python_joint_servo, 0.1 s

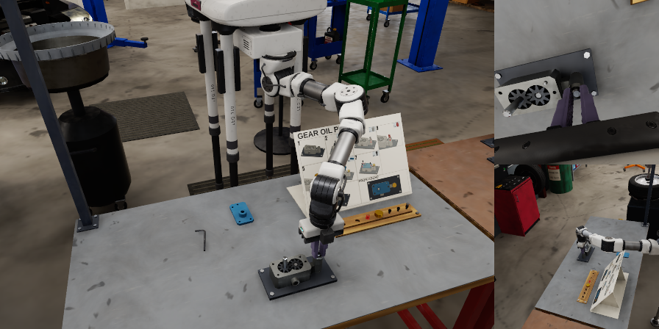R joints -17 97 108 70 77 76 -44, 841 -171 82, -1 1 -100, 10 99 1, 13. Torso joints 673. Base. Camera 1452 -618 872, -78 31 -55, 39 92 -3
arm.servo_j([-0.301, 1.695, 1.889, 1.225, 1.337, 1.332, -0.771])
arm.gripper.move(0.013)
torso.move(0.673)
base.move(0.000, 0.000, 0.000)

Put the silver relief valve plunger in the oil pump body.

arm.gripper.move(0.028)
